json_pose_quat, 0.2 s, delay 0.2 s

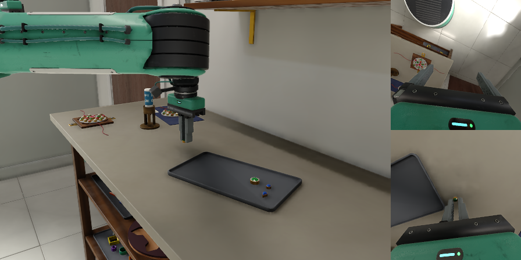R 586 -326 852, 0 -1 -100, 11 99 -1, 11. L 427 390 1112, 0 0 -100, 0 100 0, 110. Base. Camera -57 -948 1174, 70 64 -32, 67 -74 0
{"right": {"position": [0.586, -0.326, 0.852], "rotation": [0.001, -0.056, -0.998, 0.004], "gripper": 0.011}, "left": {"position": [0.427, 0.390, 1.112], "rotation": [0.001, 0.001, -1.000, 0.000], "gripper": 0.110}, "base": [0.000, 0.000, 0.000]}

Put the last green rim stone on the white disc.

{"right": {"position": [0.579, -0.223, 0.851], "rotation": [0.002, 0.029, -1.000, 0.001], "gripper": 0.009}, "left": {"rotation": [0.000, 0.001, -1.000, 0.000]}}
